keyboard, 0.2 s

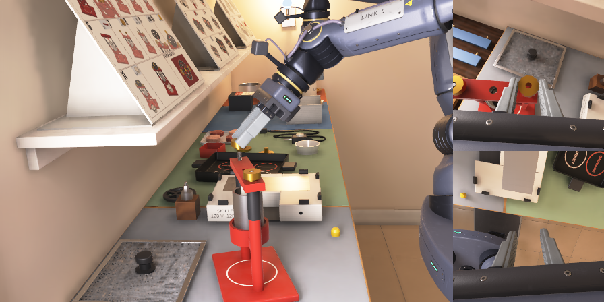R 214 181 1242, 0 100 0, -11 0 99, 32. L 12 238 889, -70 71 -10, -14 0 99, 28. Base. Camera 500, -2 28 96, 100 7 0

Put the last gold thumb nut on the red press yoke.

L> f4 x6
